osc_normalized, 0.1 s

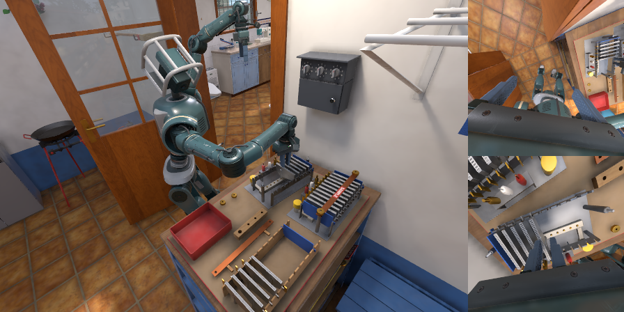R 482 -314 1064, 0 0 -100, -95 -31 0, 17. L 396 131 1448, 0 0 -100, 0 -100 0, 110. Base. Camera 193 -1086 1683, 7 82 -57, 99 -14 -9

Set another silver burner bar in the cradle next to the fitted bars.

[-0.061, -0.129, -0.005, 0.005, 0.001, -0.217, 0.63, 0.000, 0.000, 0.000, 0.000, 0.000, 0.000, -1.00, 0.000, 0.000, 0.000]
